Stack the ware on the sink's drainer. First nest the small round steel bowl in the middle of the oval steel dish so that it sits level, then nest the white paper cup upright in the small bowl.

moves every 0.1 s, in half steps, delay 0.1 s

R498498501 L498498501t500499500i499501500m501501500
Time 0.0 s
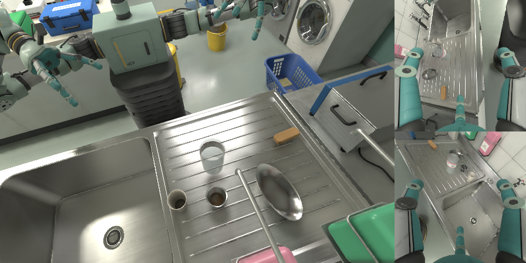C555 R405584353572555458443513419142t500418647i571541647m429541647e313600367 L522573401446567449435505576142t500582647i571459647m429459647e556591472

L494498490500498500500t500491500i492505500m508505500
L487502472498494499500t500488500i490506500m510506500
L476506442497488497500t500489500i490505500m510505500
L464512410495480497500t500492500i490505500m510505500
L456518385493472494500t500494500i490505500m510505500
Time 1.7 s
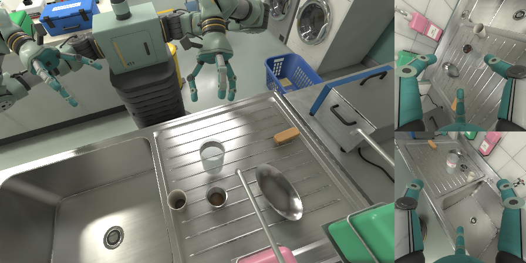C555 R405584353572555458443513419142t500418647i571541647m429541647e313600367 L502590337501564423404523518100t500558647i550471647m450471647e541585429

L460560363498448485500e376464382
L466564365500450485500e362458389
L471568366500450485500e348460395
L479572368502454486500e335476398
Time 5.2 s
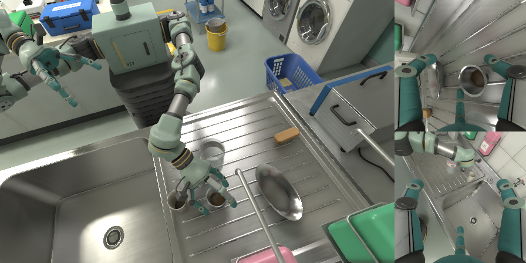C555 R405584353572555458443513419142t500418647i571541647m429541647e313600367 L503642287560563451421539452100t500558647i551471647m449471647e482600386

hold
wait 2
L502496507t500497500i497501500m503501500
L502496509t500496500i496502500m504502500
L504496509i498501500m502501500
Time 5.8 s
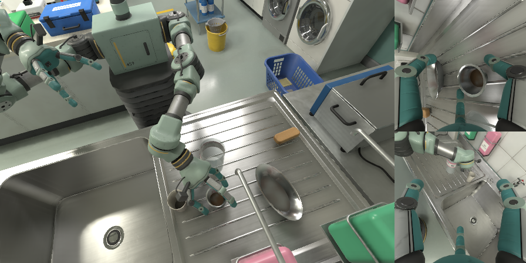C555 R405584353572555458443513419142t500418647i571541647m429541647e313600367 L503642288561563451421539452100t500558647i550471647m450471647e482600386

L506498510t500497500i497502500m503502500
L506498510
Lt500501500
Lt500497500i494503499m506503499
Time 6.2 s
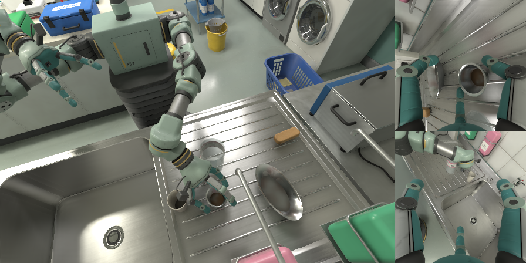C555 R405584353572555458443513419142t500418647i571541647m429541647e313600367 L503642288561563451421539452091t500554647i547473647m453473647e483599386

Lt500495500i496503500m504503500
Lt500489500i490506500m510506500
Lt500488500i490506500m510506500
Lt500488500i491505500m509505500
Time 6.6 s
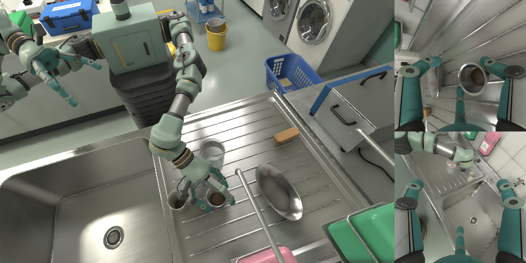C555 R405584353572555458443513419142t500418647i571541647m429541647e313600367 L503642289561563451421539452079t500548647i541476647m459476647e484599386

Lt500498499i498501499m503502499
Lt500499499i498501499m504503499
Lt500500499
Lt500494500i495503500m507506499
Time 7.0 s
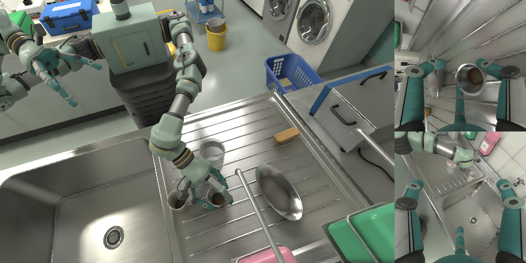C555 R405584353572555458443513419142t500418647i571541647m429541647e313600367 L503642289561563451421539452066t500543646i534481646m464478647e484599386

Lt500493500i495503500
Lm505505499
Lm505506499
Lt500495499m505507499
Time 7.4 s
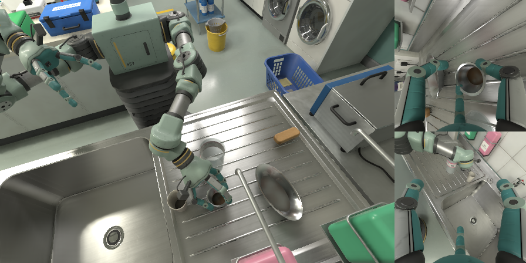C555 R405584353572555458443513419142t500418647i571541647m429541647e313600367 L503642289561563451421539452061t500541647i529484646m466478647e484599386

hold
L501494504
L499478502
L501456498499502502500
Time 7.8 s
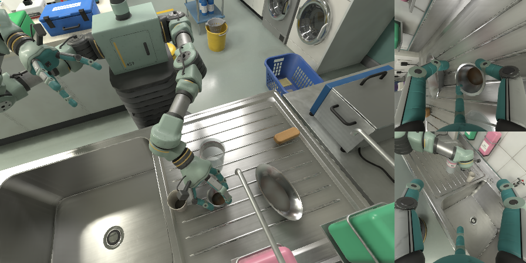C555 R405584353572555458443513419142t500418647i571541647m429541647e313600367 L503642288561563451421539452060t500541647i529484646m465478647e484599386

L507422496499504502500
L519396497499506504500
L551388503499508504500
L583400514498510506500
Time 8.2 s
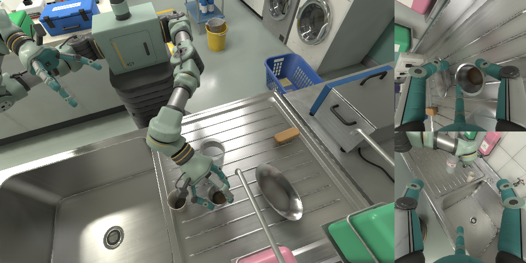C555 R405584353572555458443513419142t500418647i571541647m429541647e313600367 L504632287559564450420538453060t500541647i529484646m466478647e482596387

L618428523498512506500
L637460528498512508500
L648488529498512508500
L650510527496512507500t500494499i498501499m506508498
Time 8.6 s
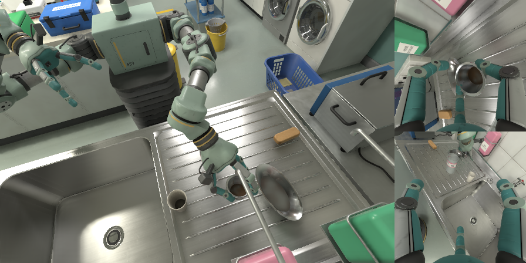C555 R405584353572555458443513419142t500418647i571541647m429541647e313600367 L520621289554565447416535458059t500540646i529484646m466479647e493589390

L645528524497512505500
L635540521499510504500
L611546517499508504500
L583544514
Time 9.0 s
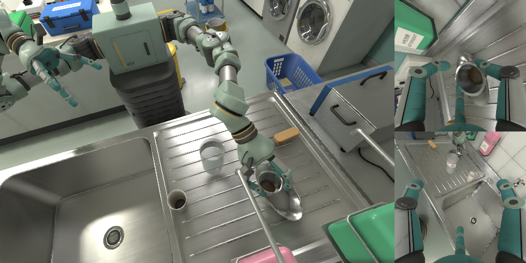C555 R405584353572555458443513419142t500418647i571541647m429541647e313600367 L541625292549566443413532462058t500540646i527485645m466480647e507591396

L549532509
hold
hold
hold
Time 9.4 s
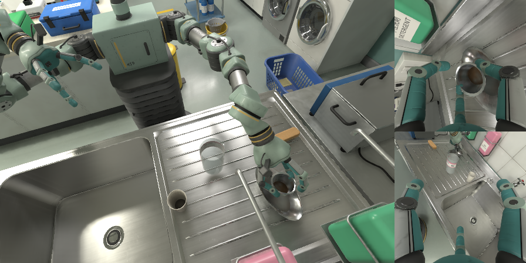C555 R405584353572555458443513419142t500418647i571541647m429541647e313600367 L550631292547566442412531464058t500540646i527485645m466480647e510596397

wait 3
L498498508
L496498507
hold
hold
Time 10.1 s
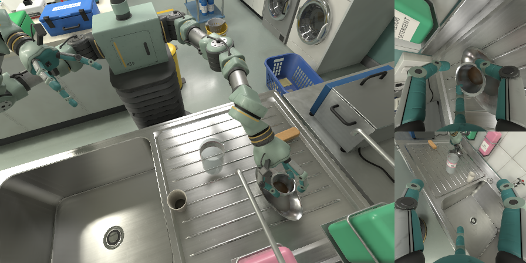C555 R405584353572555458443513419142t500418647i571541647m429541647e313600367 L550631292547566442412531464058t500540646i527485645m466480647e510596397

hold
hold
L498510508502502499500
L498526508
L497542510505504497500
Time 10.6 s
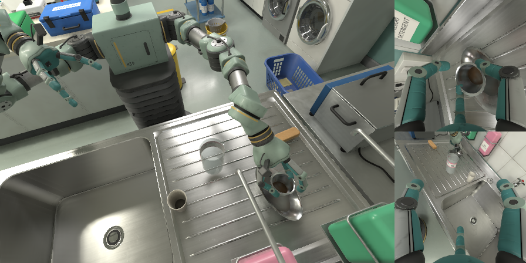C555 R405584353572555458443513419142t500418647i571541647m429541647e313600367 L549631292547566442412531464058t500540646i527485645m466480647e511596397

L498552508505504495500
L498550508
L498544508
L498530506
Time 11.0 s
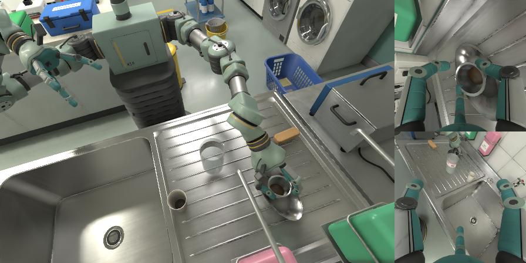C555 R405584353572555458443513419142t500418647i571541647m429541647e313600367 L549639293548567443412534467058t500540646i527485645m466480647e512599397

L500522506t500496499m503506499
Lt500499500m501502500
L499504504t500501500i501500500m499500500
Lt500502500i502499500m498499500
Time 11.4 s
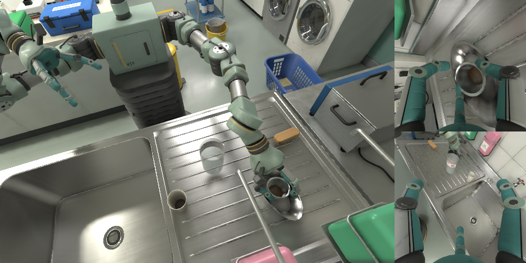C555 R405584353572555458443513419142t500418647i571541647m429541647e313600367 L549642293548567443412535467058t500541647i527485645m467479647e512602397

Lt500503500i504498500m496499500
L501500504t500504500i504498500m495499500
Li503498500m495499500
Lt500503500m494499500
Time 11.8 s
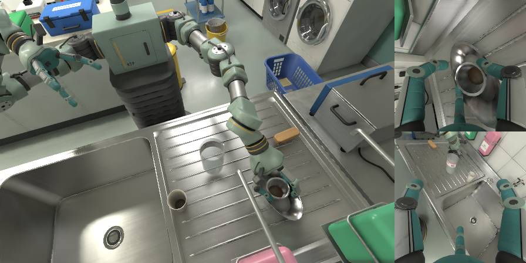C555 R405584353572555458443513419142t500418647i571541647m429541647e313600367 L549642293548567443412535467063t500544646i530483645m466478646e511602396

Lt500503500m493499500
Lm492498500
Lt500505500i505497500m489497500
L501500504t500506500i507496501m488496500
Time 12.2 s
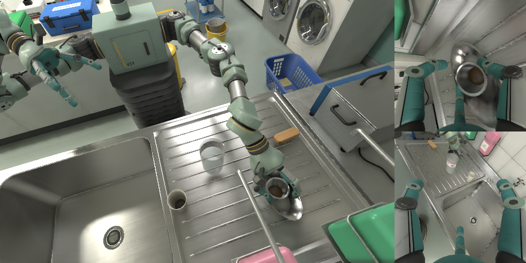C555 R405584353572555458443513419142t500418647i571541647m429541647e313600367 L549642293548567443412535467065t500545646i532482645m466478646e511602396

L501498504t500507500i507495501m487496500
L501494504t500510500i507496501m484494500
L501492504m484494500
L501488504t500513500i506497500m481491500
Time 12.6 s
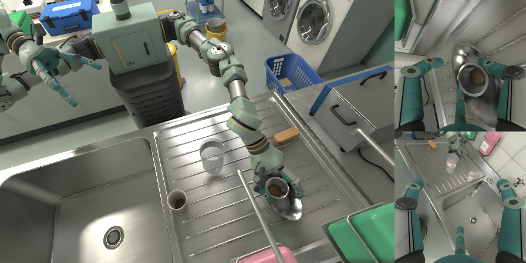C555 R405584353572555458443513419142t500418647i571541647m429541647e313600367 L549641292548567443412535467076t500548646i540477646m462479646e511602396

L500488506t500513500m481490500
Lt500513500i503498500m482489500
Lt500511500m484489499
Lt500502500
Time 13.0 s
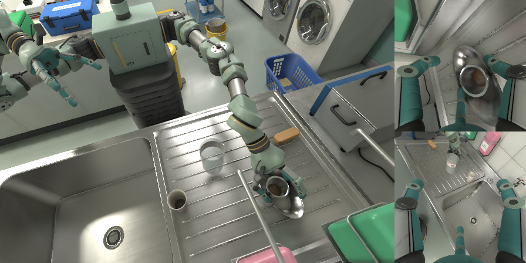C555 R405584353572555458443513419142t500418647i571541647m429541647e313600367 L549640292548567443412535467097t500559646i544475646m448472647e511601396

Lt500493500m496497499
Lt500491500m504501500
Lt500493500m507503500
Lm510505501
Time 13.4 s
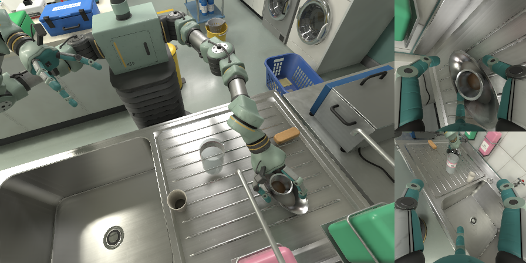C555 R405584353572555458443513419142t500418647i571541647m429541647e313600367 L550640292548567443412534467097t500554646i544474646m444468646e511601396

Lm509505501
hold
Lm504502500
hold
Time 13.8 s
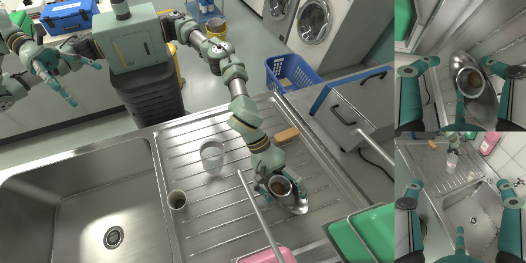C555 R405584353572555458443513419142t500418647i571541647m429541647e313600367 L550640292548567443412534467089t500552646i544474646m453473647e511601396

hold
L501496513
L503496519500502500500
L506494524501506496500
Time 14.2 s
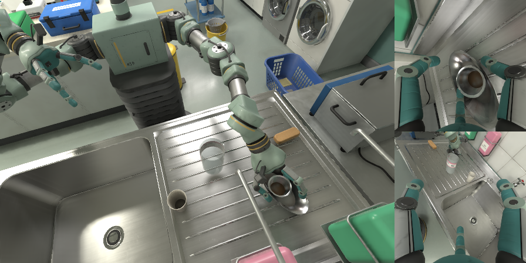C555 R405584353572555458443513419142t500418647i571541647m429541647e313600367 L549640293548567443412534467088t500552646i544474646m455474646e511601396

L507492529503510495500
L505492526504514493500
L504492524506514493500
L505494520
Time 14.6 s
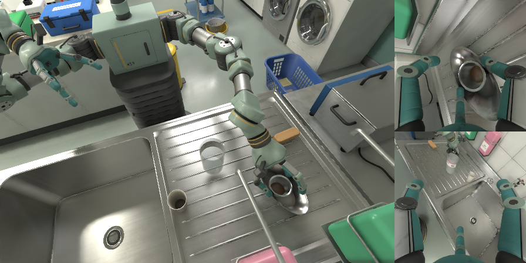C555 R405584353572555458443513419142t500418647i571541647m429541647e313600367 L551639296547567442412537471088t500552646i544474646m455474646e517599401

L506496516503506495500
L509496513503504497500
L510496511
hold
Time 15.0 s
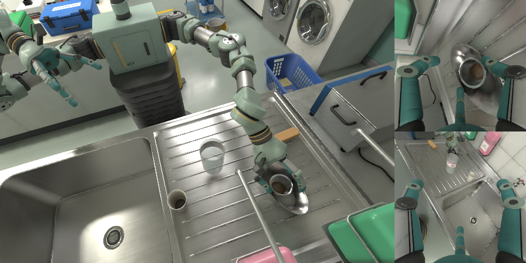C555 R405584353572555458443513419142t500418647i571541647m429541647e313600367 L551639298546567441412540476088t500552646i544474646m455474646e521598403

hold
hold
hold
Lt500499500
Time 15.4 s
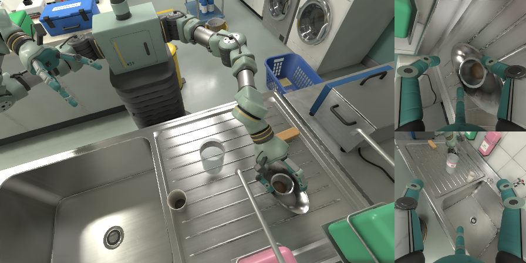C555 R405584353572555458443513419142t500418647i571541647m429541647e313600367 L552639298546567442412540476088t500552646i544474646m455474646e521598404

hold
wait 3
L499498502
hold
hold
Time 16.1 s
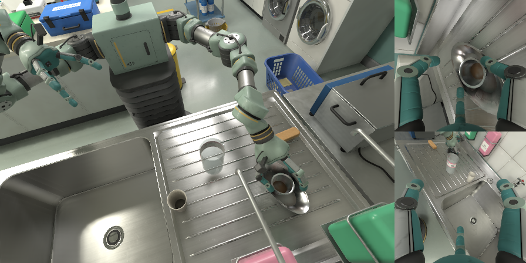C555 R405584353572555458443513419142t500418647i571541647m429541647e313600367 L552639298546567442412540476087t500552646i544474646m455474646e521598404

hold
L499496504
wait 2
L491482510
L479464515t500499500i499501500m501501500
L462432527t500495500i494503500m506503500
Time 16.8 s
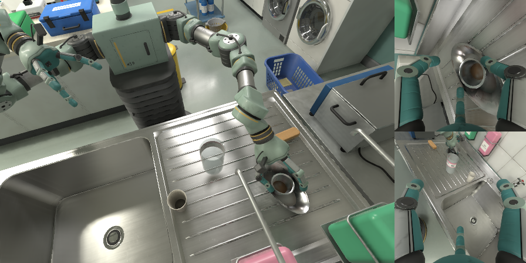C555 R405584353572555458443513419142t500418647i571541647m429541647e313600367 L552638298546567442412540476087t500551646i544474646m455474646e521598403

L441408534498502499500t500499500i499500500m501500500
L416398536496508499500m501500500
L396400534496510499500i502499500m499499500
L377414527496514499500
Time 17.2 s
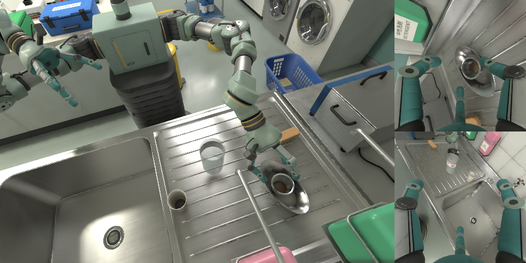C555 R405584353572555458443513419142t500418647i571541647m429541647e313600367 L543626302545566440411540477083t500550646i543475646m457475646e524590407

L364426520496516499500
L355440515494518498500
L350452510494520498500
L347462507492520498500
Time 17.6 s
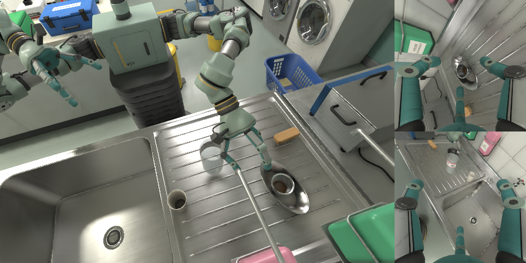C555 R405584353572555458443513419142t500418647i571541647m429541647e313600367 L523615305541564435410541484084t500550646i543475646m457475646e523580410

L346472505492520498500
L342484502492520500500
L343494498494520500500
L342508493494520500500
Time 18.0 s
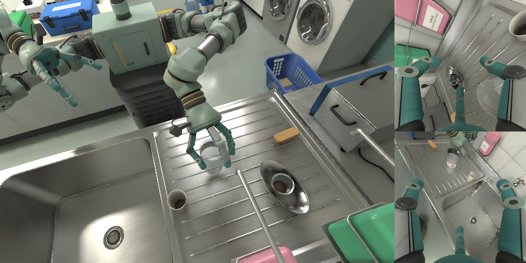C555 R405584353572555458443513419142t500418647i571541647m429541647e313600367 L500611304535561429409541491084t500550646i543475646m457475646e518575408

L348520489494518500500
L360544481494516500500
L379562474494516500500e436552444
L413570471e451562452
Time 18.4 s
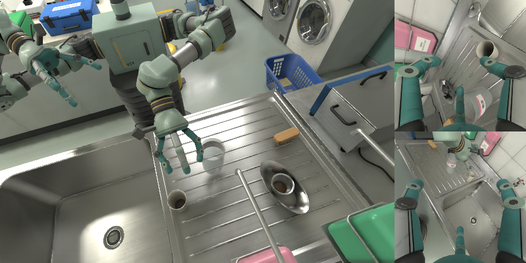C555 R405584353572555458443513419142t500418647i571541647m429541647e313600367 L478615302528559424409541498084t500550646i543475646m457475646e508575402

L448566472496510501500e469560463
L478546480
hold
hold
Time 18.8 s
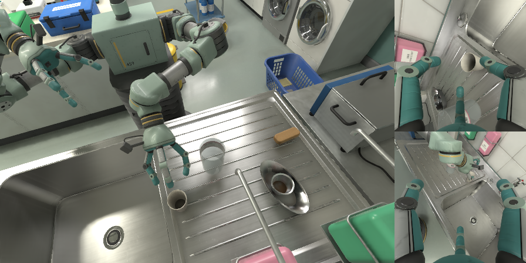C555 R405584353572555458443513419142t500418647i571541647m429541647e313600367 L469624297524557422409541502084t500550646i543475646m457475646e502583396

hold
hold
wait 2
L501498504
L503506497
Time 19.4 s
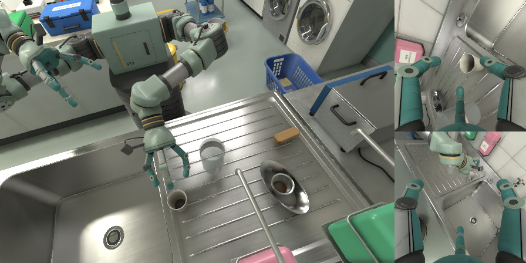C555 R405584353572555458443513419142t500418647i571541647m429541647e313600367 L468625297524557421409541502084t500550646i543475646m457475646e502584395

L508520484
L514538464
L521558445501500498500
L520562441t500498500i498502500m502502500
